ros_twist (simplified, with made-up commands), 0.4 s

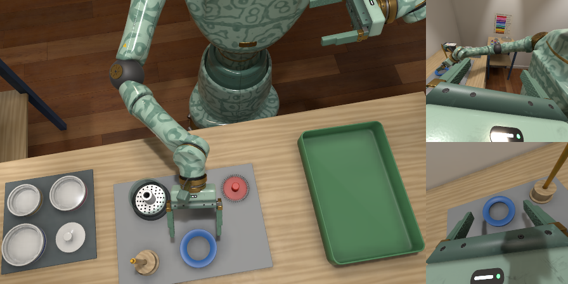R 752 -211 94, 81 -4 -58, -4 -100 0, 110. L 344 113 371, 3 -98 -17, -99 -1 -13, 110. Camera 851 -173 1001, -35 3 -94, 8 100 0

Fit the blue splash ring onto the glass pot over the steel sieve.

right_twist: {linear: {x: 0.027, y: 0.005, z: -0.049}, angular: {x: 0.00, y: -0.02, z: -0.05}}
right_gripper: {position: 0.110}
left_twist: {linear: {x: 0.000, y: 0.000, z: 0.000}, angular: {x: 0.00, y: 0.00, z: 0.00}}
left_gripper: {position: 0.110}
